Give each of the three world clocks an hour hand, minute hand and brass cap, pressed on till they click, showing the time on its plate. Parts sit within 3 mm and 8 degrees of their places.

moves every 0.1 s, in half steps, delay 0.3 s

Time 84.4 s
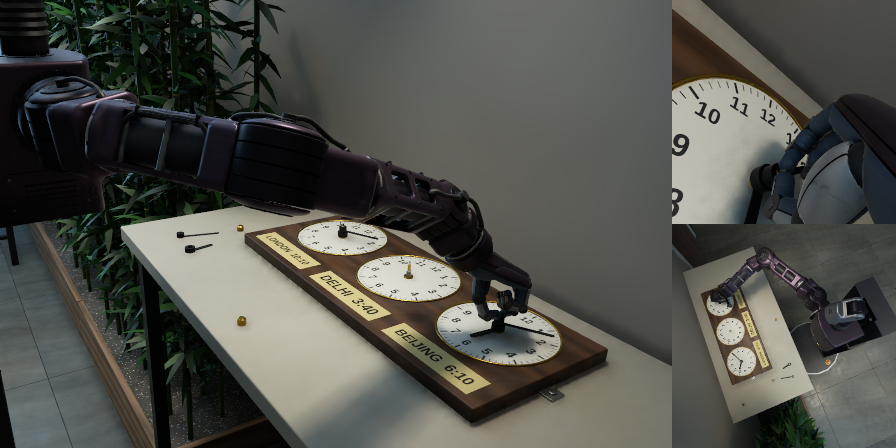C521 R560610440510599488596494527000t514533588i516547588m506536557r492535551l482533546e487544397

R500522500t501500501i500499501
R500512500t500500501i500499500
R498492502500500502500t500498500i500502500
R493470505500498500500t500496501i499505501
R481444515505490497500t500491502i499509501m500500501r500500501l500500501
R469432525509484494500t500491503i499508502m500500503r500500502
R457442533512478490500t500493502m500500504l500499503
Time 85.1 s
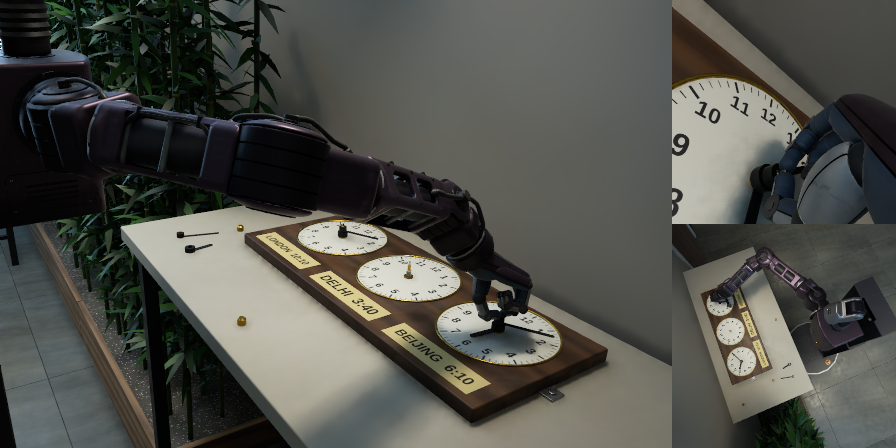C521 R560610440508599488596495527000t514533588i516547588m506536557r492535551l482533546e487544396

R449456541515472487500i499503502m500500504r500500502
R444474548515468485500
R439488552513466484500r500500502l500500501
R437498553511464484500t500499500l500500501
R437500555509464483500
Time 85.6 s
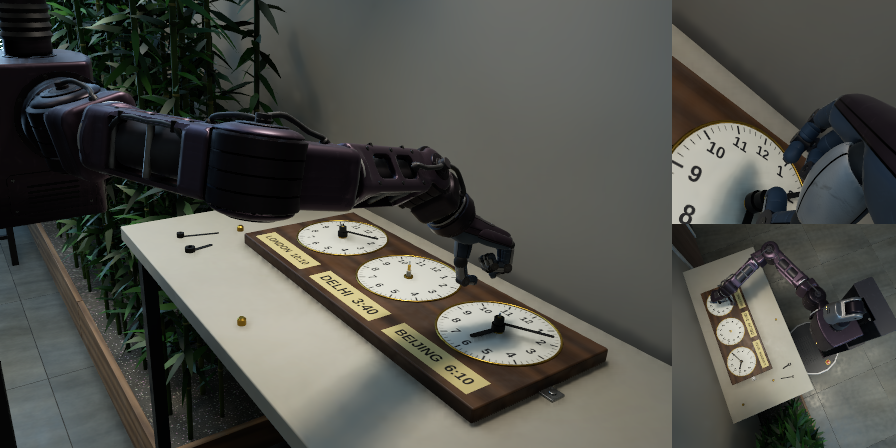C521 R553597446516599497590486540011t514522590i515556591m506536561r492534553l482532548e481543388

R436502557507464483500r500499501
R436500559503464482500
R434502559501464482500
R432502560499464484500e505498505
R431500562497464485500e512496510
